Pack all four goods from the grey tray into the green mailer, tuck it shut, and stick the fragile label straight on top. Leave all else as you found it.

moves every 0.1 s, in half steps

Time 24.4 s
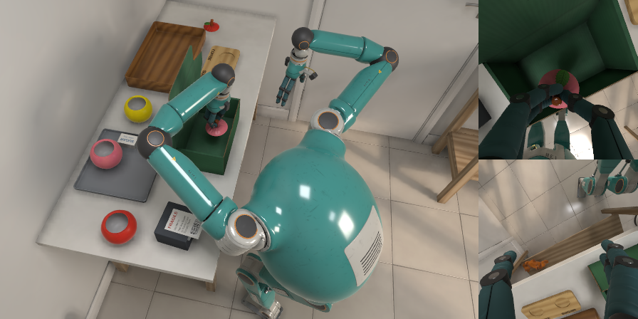C556 R555753500501600500438500421126t500425646i512574647m488574647e627712496 L483752463489599510568500573001t500511645i512499643m488486647e446702397

L503502508
L500500500
hold
L500504500
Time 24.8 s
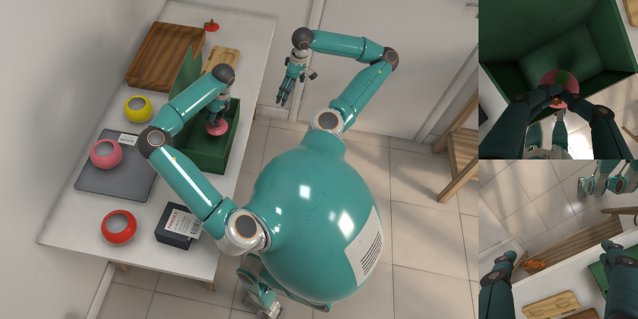C556 R555753500500600500438500421126t500425646i512574647m488574647e627712496 L483752463489599511567499574001t500511645i512499643m488486647e446702397

L498528501501498502500
L498558501
L498578501
L500586500
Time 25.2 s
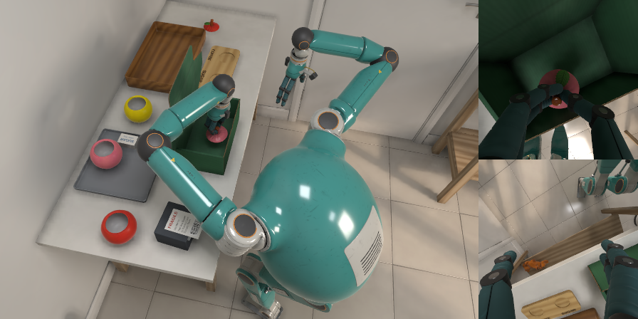C556 R555753500500600500438500422126t500425646i512574647m488574647e627712496 L483763463488599510567500574001t500511645i512499643m488486647e445707399

L500584500e492540509
L500578500e494534506
L500560500
L502542499
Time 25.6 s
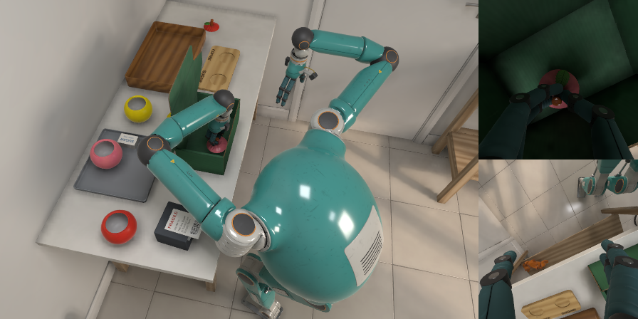C556 R555753500500600500438500422126t500425646i512574647m488574647e627711496 L483781464488599510567500575001t500511645i512499643m488486647e444715400

L500526500
L499518498
L500508500
L500502500
